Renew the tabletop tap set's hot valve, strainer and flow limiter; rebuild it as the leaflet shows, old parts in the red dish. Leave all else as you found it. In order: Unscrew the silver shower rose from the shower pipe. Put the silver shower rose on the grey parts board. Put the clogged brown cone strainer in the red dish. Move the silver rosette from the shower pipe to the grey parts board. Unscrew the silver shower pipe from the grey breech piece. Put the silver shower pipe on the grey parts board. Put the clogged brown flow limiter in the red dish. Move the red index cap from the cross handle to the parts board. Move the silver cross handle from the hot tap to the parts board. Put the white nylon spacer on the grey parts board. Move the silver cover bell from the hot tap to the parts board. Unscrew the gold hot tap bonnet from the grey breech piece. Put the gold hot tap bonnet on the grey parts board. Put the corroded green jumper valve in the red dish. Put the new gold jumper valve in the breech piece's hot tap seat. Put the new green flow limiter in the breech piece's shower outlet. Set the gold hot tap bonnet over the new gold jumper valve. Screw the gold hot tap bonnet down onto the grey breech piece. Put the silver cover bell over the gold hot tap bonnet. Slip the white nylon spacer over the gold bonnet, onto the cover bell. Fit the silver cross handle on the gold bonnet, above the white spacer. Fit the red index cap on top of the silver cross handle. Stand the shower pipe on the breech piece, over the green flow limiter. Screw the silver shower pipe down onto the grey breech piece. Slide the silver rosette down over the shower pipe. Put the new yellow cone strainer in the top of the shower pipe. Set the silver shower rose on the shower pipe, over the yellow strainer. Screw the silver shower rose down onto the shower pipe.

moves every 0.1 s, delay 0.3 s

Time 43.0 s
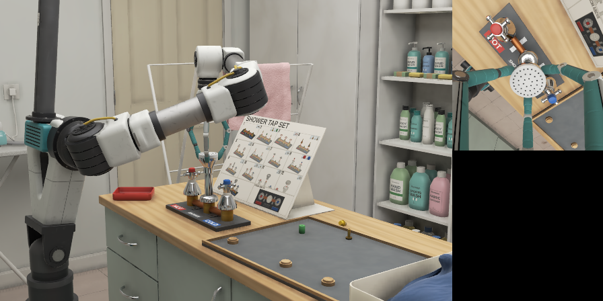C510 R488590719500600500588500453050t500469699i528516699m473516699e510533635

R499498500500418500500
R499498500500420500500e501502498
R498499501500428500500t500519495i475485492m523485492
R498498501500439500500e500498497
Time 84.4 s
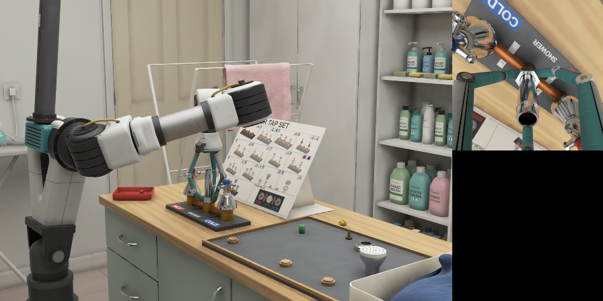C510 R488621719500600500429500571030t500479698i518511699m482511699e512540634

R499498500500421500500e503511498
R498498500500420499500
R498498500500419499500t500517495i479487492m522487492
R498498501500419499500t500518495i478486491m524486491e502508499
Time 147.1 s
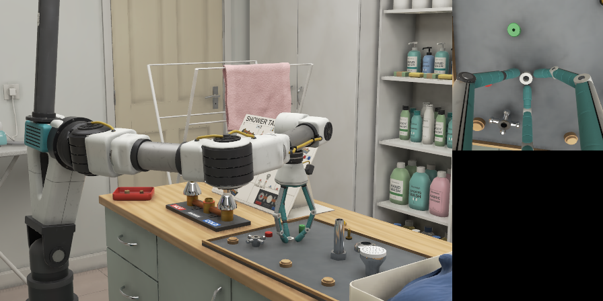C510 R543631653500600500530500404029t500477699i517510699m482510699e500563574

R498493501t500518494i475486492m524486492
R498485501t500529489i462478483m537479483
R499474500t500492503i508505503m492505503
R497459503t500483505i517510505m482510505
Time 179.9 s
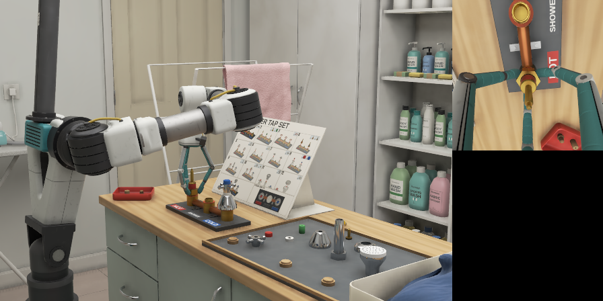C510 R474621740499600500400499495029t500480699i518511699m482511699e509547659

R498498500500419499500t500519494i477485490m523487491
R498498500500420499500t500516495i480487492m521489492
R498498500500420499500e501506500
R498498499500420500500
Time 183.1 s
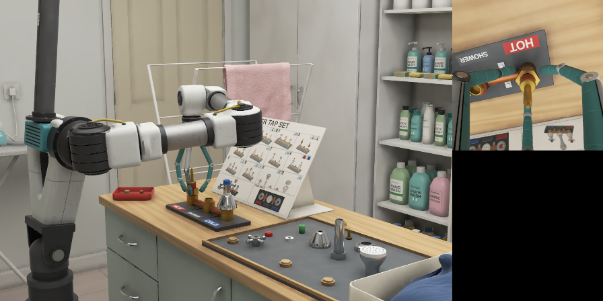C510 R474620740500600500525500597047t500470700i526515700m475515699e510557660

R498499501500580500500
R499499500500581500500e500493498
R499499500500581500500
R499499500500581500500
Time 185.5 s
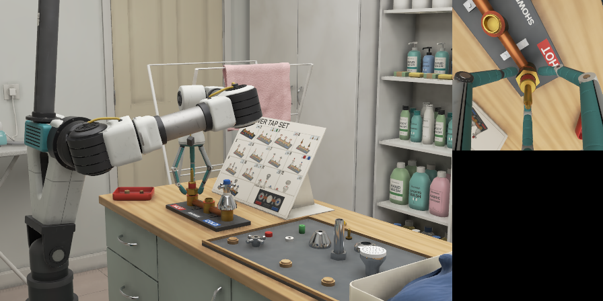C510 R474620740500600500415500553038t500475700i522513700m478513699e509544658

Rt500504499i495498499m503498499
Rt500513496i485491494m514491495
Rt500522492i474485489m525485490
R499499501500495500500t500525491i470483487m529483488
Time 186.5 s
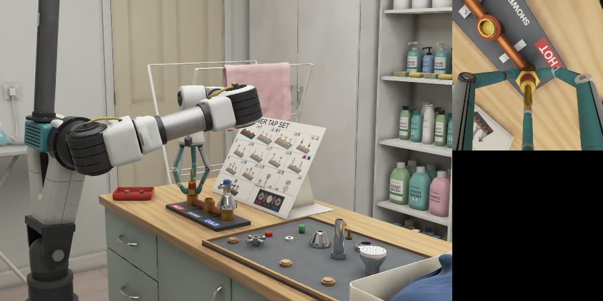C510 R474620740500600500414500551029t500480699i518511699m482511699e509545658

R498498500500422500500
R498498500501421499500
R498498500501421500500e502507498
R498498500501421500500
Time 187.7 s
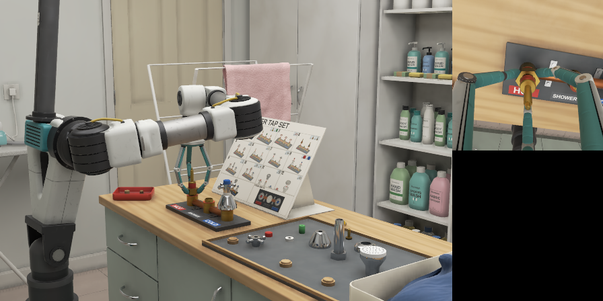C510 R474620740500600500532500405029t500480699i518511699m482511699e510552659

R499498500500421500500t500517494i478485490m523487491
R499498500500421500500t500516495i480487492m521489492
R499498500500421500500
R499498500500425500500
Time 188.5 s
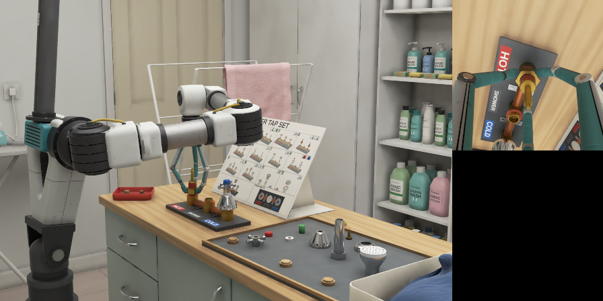C510 R474620740500600500590500543029t500479699i518510699m482511699e510556659

hold
hold
hold
hold
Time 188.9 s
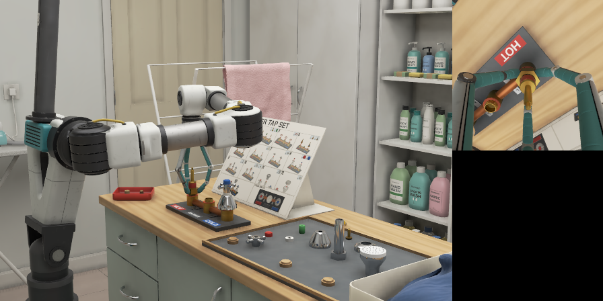C510 R474620740500600500561500579029t500479699i518510699m482511699e510558660

R499495500
R499490500e500493498
R499479500
R499468499
R502456495500502500500
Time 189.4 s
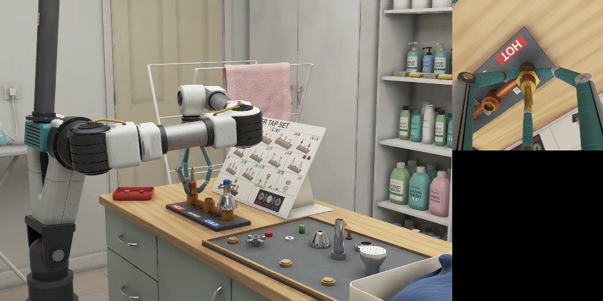C510 R474620740500600500560500580029t500480699i518510699m482511699e510558660

R506449488500504500500
R514451475500508500500e504476474
R522460461500511500500e507472455
R531474448500515499500e510479439
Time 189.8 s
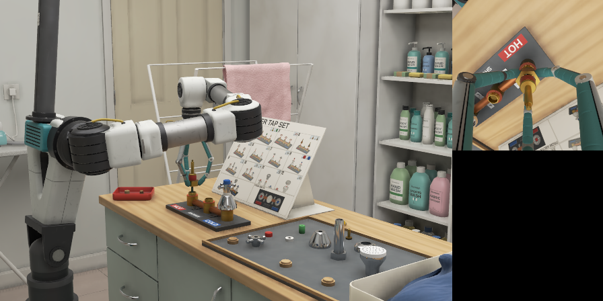C510 R474612740500600500560500580029t500480699i518510699m482511699e510553659

R537485438500518500500e511490428
R540493433499520500500e510502424
R542497431499521500500e506506422
R542499430499521500500e502510423
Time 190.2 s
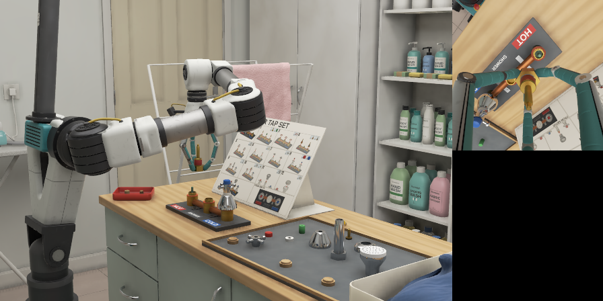C510 R481599730500600501568500573029t500480699i518510699m482511699e511545648

R541498430499521500500e497511423
R540499430499520500500e492512424
R541498431499520500500
R541498431499520500500t500522493i471483487m529482487
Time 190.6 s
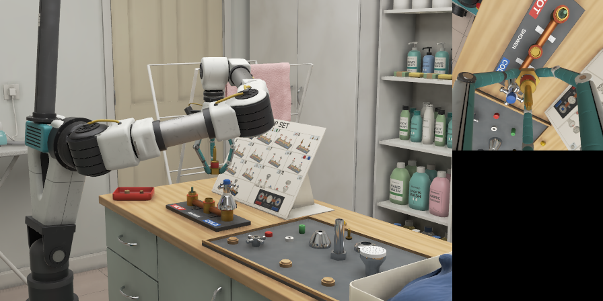C510 R494598709500600501582500557029t500480699i518510699m482511699e514545624

R541500430499521500500
R542505430499521500500
R542511430499521499500
R541522430499520499500
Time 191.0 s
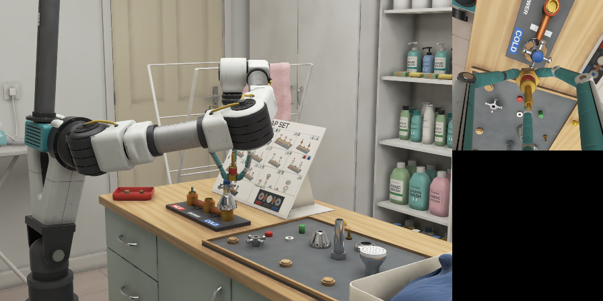C510 R507598687500600501593500538029t500480699i518510699m482511699e511549601

R541532430499520499500
R541540430500521500500
R541544431500521500500
R538545435500519500500
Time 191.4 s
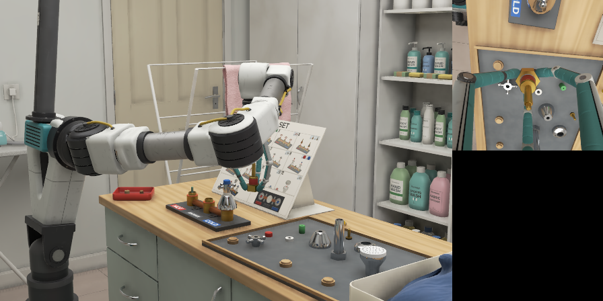C510 R520601664500600500599500516029t500479699i518510699m482511699e503555581

R534543442499517499500
R526536455499513499500
R518526468499509499500
R510515482499505499500
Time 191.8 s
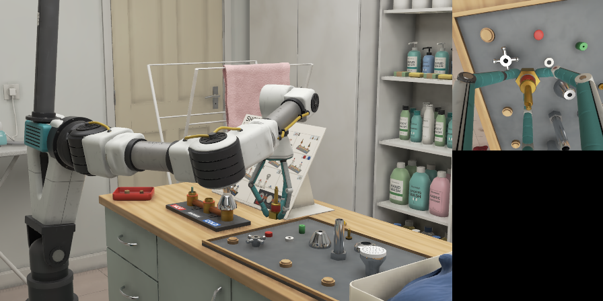C510 R532613645499600501600501496029t500479699i518510699m482511699e493562566

hold
hold
hold
hold
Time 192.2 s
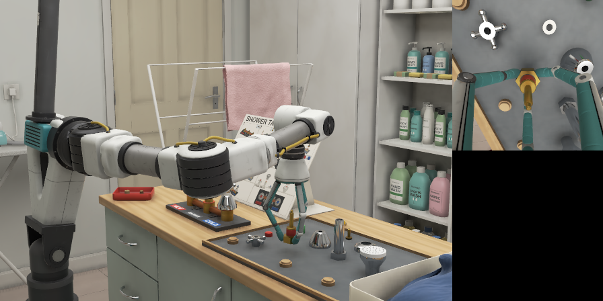C510 R541625631499600500598501482029t500479699i518510699m482511699e488564560

R498503500
R498507500
R498512500
R499514500
R498512501
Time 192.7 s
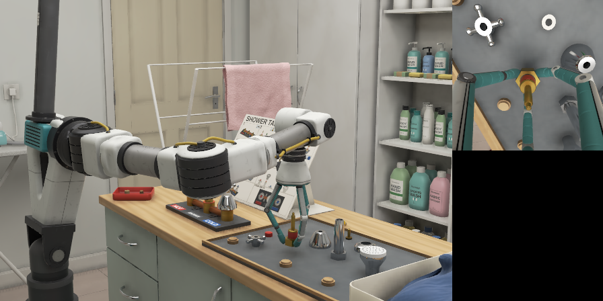C510 R541626630500600500598500481029t500479699i518510699m482511699e488564560

R498509501t500516495i478486491m522486491
Rt500505499i492495498m508495498
R499501500t500499500i501500500m499500500
Rt500499500i501501500m499501500
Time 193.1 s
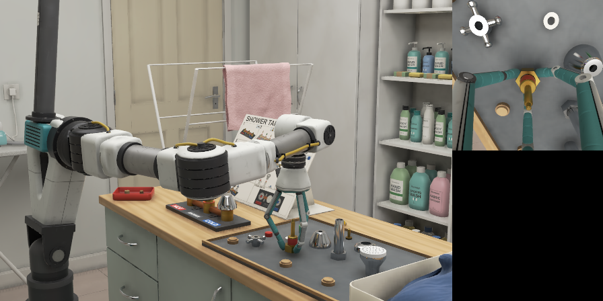C510 R541630630500600500598500481029t500479699i518510699m482511699e488565559

Rt500499500i502501500m499501500
Rt500499500m499501500
Rt500495500i506504500m495503500
Rt500493500i508505500m493504500
Rt500492500i508505501m493504501
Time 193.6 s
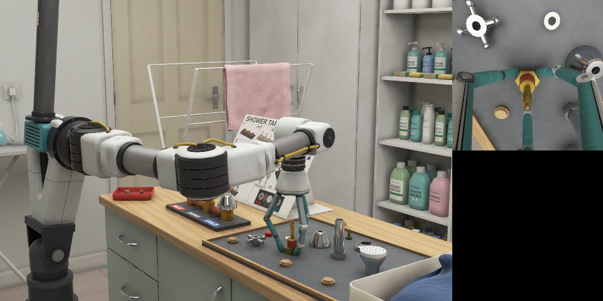C510 R541631630500600500598500481033t500477699i520511699m480512699e488565559

R498499500t500494500i506504501m494504501
R498496500t500496500i505503501
R499491500t500502500i498498500m503498500
R499480501t500515497i482489495m518489495
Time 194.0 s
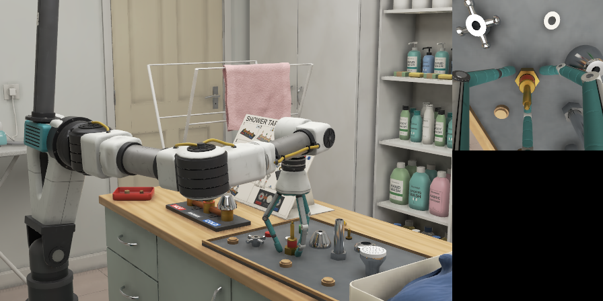C510 R541631630500600500598500481047t500469699i525515699m475515699e488565559

R499469501t500530491i463478485m537478485
R498458501t500498501i504503501m495503501
R498452500t500489504i516509505m484509505
R498447500t500487504i518511505m482510505
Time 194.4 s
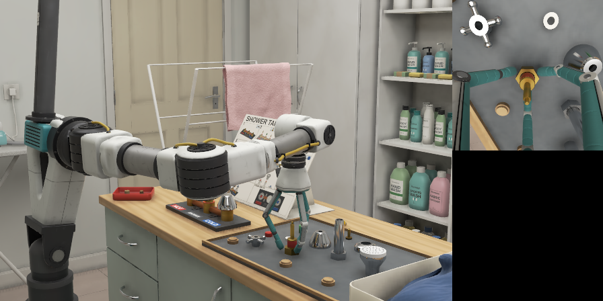C510 R541628630500600500598500481027t500478697i516509697m484509697e488565559

R497446501t500501501i500500502m500500502
R495446506500502500500t500511500i490494500m511494500
R491448513500504500500t500514499i489493499m512493499
R483455526500507500500t500506498i493496498m507496498
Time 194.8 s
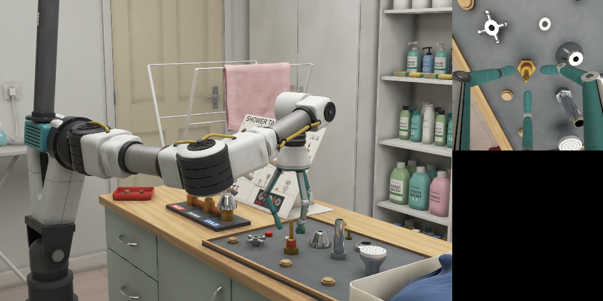C510 R541614630500600500598500481051t500469700i528516700m472516700e489563561

R474465539500511500500t500521492i474485489m526485489
R466478553500515500500t500502500i497498500m502499500
R460488562500518500500t500512497i486492495m514492495
R456495567500519500500t500493504i508505504m492505504
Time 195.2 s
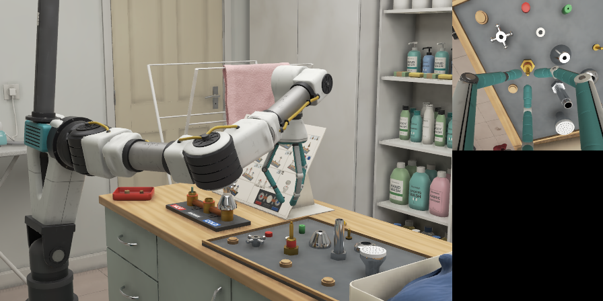C510 R539599634500600500597500477022t500483698i515509698m486508699e493560565

R455498569500520500500m493504503
R454498570500520501500
R454499570500520501500
R454499570500521501500
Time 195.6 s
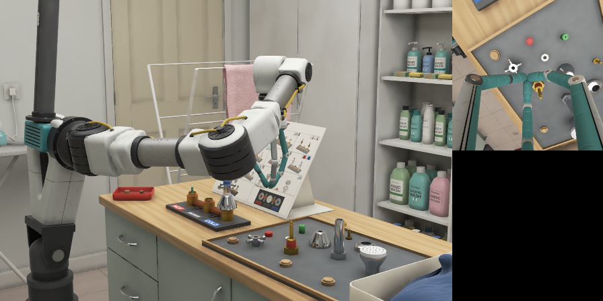C510 R527595653501600500591499459006t500489698i508504697m492504697e500558575

R454499570500521500500
R454499570501521500500
R454500570501520500500e509464556
R454503570501520500500
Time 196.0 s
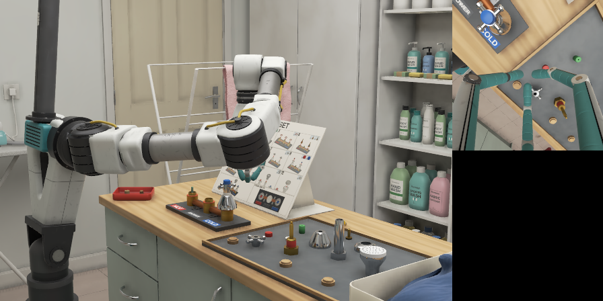C510 R515595673500600499582500443017t500485700i513507699m487507699e508556592

R455507569501521500500
R455512569501521500500
R456516570501521500500
R455518570501520500500e496496571
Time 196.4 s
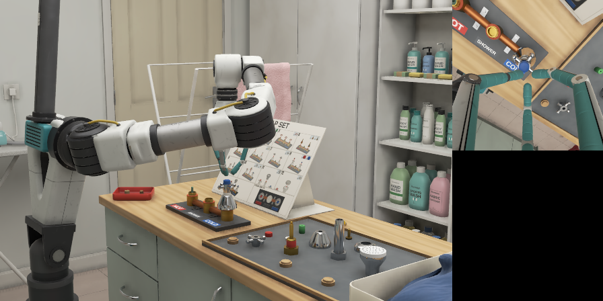C510 R500596697500600499565499424017t500485700i513507699m487507699e513548612

R455518569501520500500e492497570
R457518564501519500500e489499565
R462518558501517500500e487499558
R470517545501513500500e489504545
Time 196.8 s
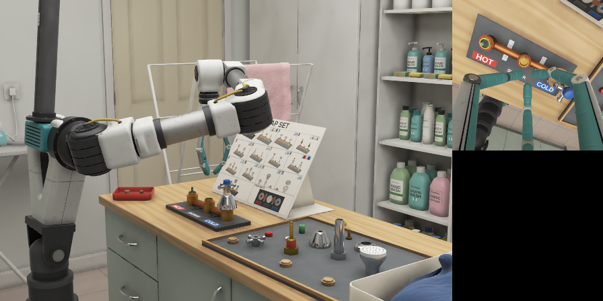C510 R487601719500600499547499412017t500485700i513507699m487507699e513544634

R479515531501509500500e492505531
R488510517
R494505508
hold
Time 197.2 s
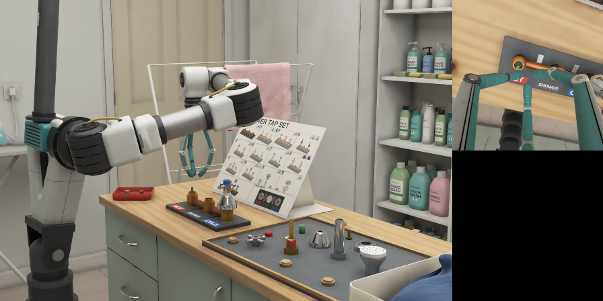C510 R476607737500600499531499405017t500485700i513507699m487507699e509543654

hold
R498499500500500500500
hold
R498500500
R498506500
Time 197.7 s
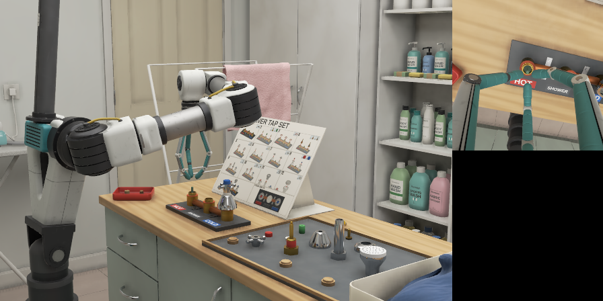C510 R474609740500600500528500404017t500485700i513507699m487507699e508544659

R499513500
R499522500
R499526500t500503500i498500500m502499500
R498523500t500505500i496499500m504498500
R498516500t500505500
Rt500505500i497498500m504498500
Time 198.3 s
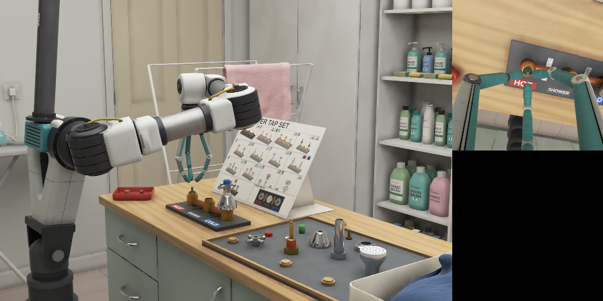C510 R474612740500600500528500404017t500485700i513507699m487507699e509546659

Rt500505500i497498500m504498500
Rt500505500i497498501m504498500
Rt500501500i501500501m500499500
Rt500505498i495497498m505497498
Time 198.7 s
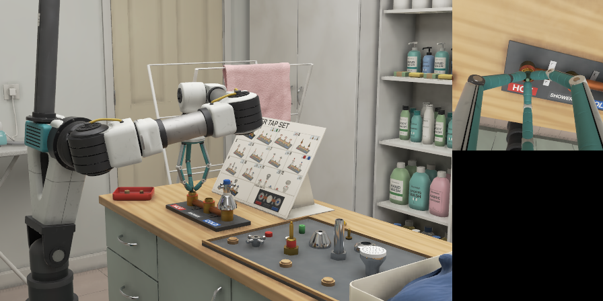C510 R474618740500600500528500404008t500491700i509506699m491505699e509549659

R499500500t500508497i491495496m509495496
Ri491495496
hold
R499499500t500506497
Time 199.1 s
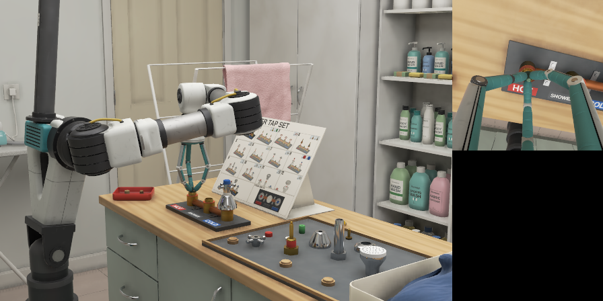C510 R474618740500600500528500404005t500493700i509505700m492504700e509549659

R499496500
R499491500
R499484500
R497480501
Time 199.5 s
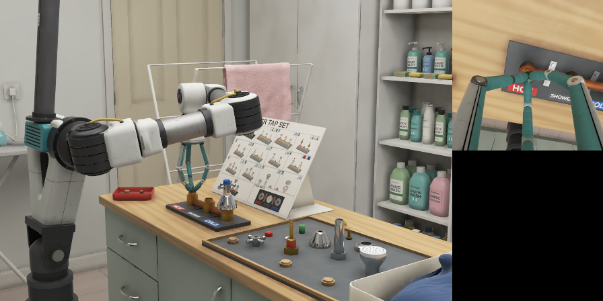C510 R474619740500600500528500404003t500494699i508505699m493504699e509549659

R493483505500498500500
R486489510500496500500
R475496520500493500500
R463498530500490499500
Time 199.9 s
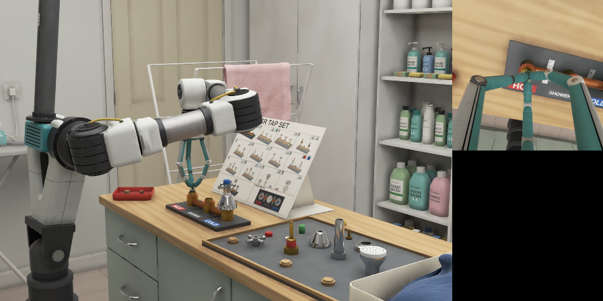C510 R474614740500600500528500404003t500494699i508505699m493504699e509548659

R449499541500486499500
R440499548500483499500
R434499552500481500500
R432500553500481500500
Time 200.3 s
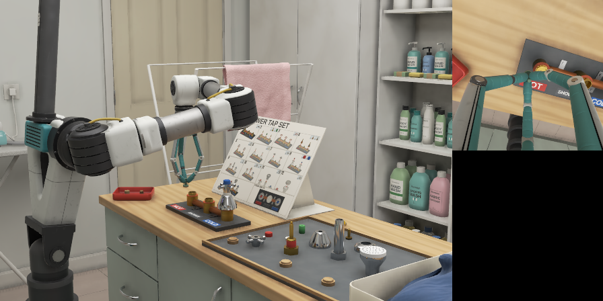C510 R467613746500600500535500406003t500494699i508505699m493504699e506546665

R432504553501480500500t500505499i491496496m509496497e450501561
R433508553501481500500e447504557
R437513549501482500500e448507550
R444516544501484500500
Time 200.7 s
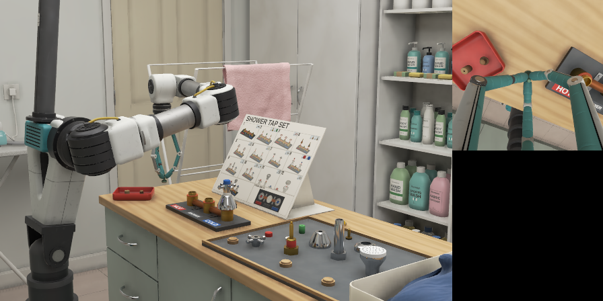C510 R447613763500600499553499415003t500494699i508505699m493504699e495546685

R456516534501487500500
R469514524501491500500
R482510513
R491505506
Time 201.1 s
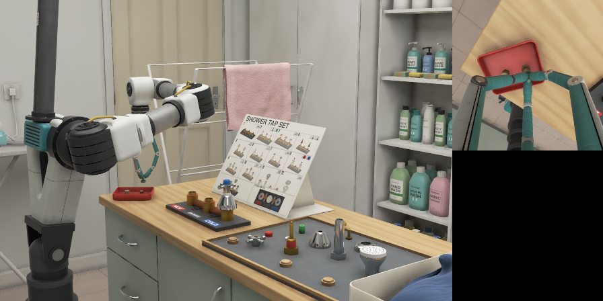C510 R429617778500600499568499427003t500494699i507505699m493504699e478547702

Rm510497496
hold
hold
hold
